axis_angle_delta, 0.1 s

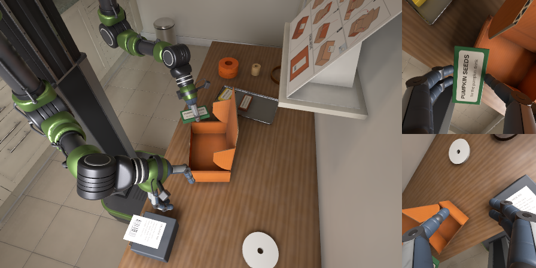R 471 -289 220, 41 10 -90, -52 -79 -32, 73, tips 0 -45 146, 12 44 146, -12 44 146. L 400 71 143, 12 8 -99, 55 -84 0, 52, tips 0 35 145, 12 -34 147, -12 -35 147. Base. Camera 623 -503 812, -20 57 -80, 96 28 -4

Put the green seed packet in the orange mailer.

right position: 0.1 0.0 -0.1; rotation: 0.98 0.14 0.12 0.1; gripper: 7.2; thumb: 0.0 0.0 0.0; index: 0.0 -0.1 0.0; middle: 0.0 0.0 0.0
left position: 4.6 -6.3 -1.0; rotation: -0.11 0.07 -0.99 4.0; gripper: 3.8; thumb: 0.0 -1.1 -0.2; index: 0.0 0.9 -0.1; middle: 0.0 0.9 -0.1
base: 0.0 0.0 0.0
